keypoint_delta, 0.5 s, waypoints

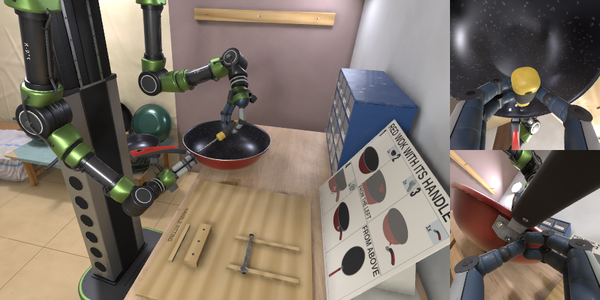R -95 498 827, 76 -41 51, 22 -57 -79, 0, tips 0 -8 129, 12 8 131, -12 4 129. L 29 428 919, -21 96 -18, 54 -3 -84, 25, tips 0 21 144, 12 -21 145, -12 -21 146. Base. Camera 1439, 1 49 87, 100 -2 0

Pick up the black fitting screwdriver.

R501500499497502505500497498t500504498i500496498m500500500 L494501510503495490522502467t500473487i500523491m500523491 B501500500
